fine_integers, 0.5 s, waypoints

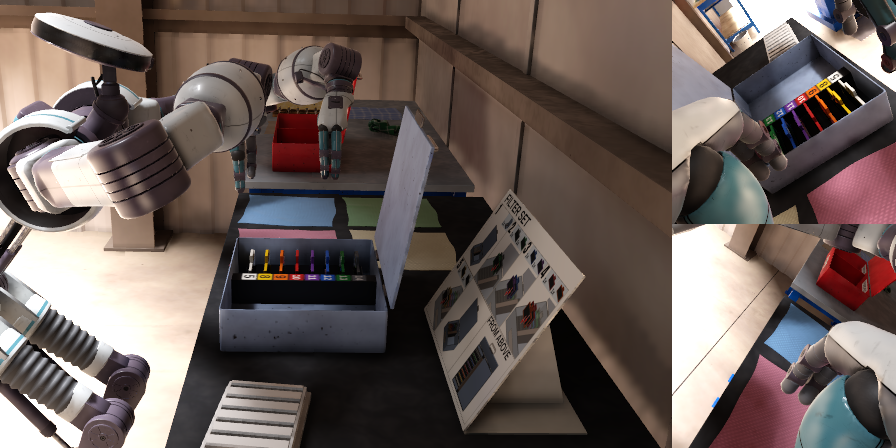R 457 -60 1071, 0 -2 -100, 0 100 -2, 92, tips 21 2 153, 30 115 155, 6 114 154. L 648 80 1064, -1 1 -100, 1 100 1, 92, tips 22 -2 153, 30 -113 155, 6 -114 154. Base. Camera 593 -1654 1535, 4 94 -34, 100 -3 3
45698,-6026,107114,21,-31403,282,9217,2144,168,15310,2977,11455,15474,593,11395,15432,64817,8022,106415,-208,-31330,-96,9174,2177,-179,15337,2976,-11348,15483,591,-11437,15441,0,0,0

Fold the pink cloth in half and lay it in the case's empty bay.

45711,-526,103490,33,-31445,212,6087,2140,1496,15315,2972,9651,15480,596,9840,15437,65059,7819,101262,-75,-31298,112,5846,2173,-2000,15342,2970,-9961,15482,595,-9862,15446,-53,34,2
